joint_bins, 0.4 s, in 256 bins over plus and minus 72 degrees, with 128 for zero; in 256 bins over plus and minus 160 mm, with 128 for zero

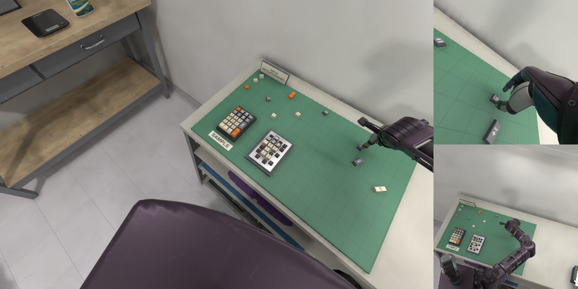R joints 75 52 -102 83 42 -54 83, 581 -317 50, 0 0 -100, 88 -48 0, 12, tips 12 22 104, 13 57 105, 5 36 62, -8 33 56, -18 33 50. Torso joints 737. Base. Camera 109 24 588, 42 20 -89, 42 -91 0

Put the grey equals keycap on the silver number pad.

123 125 128 121 125 133 130 37 128 128 128 128 128 128 128 128 128 128 128 128 128 128 128 128 128 128 128
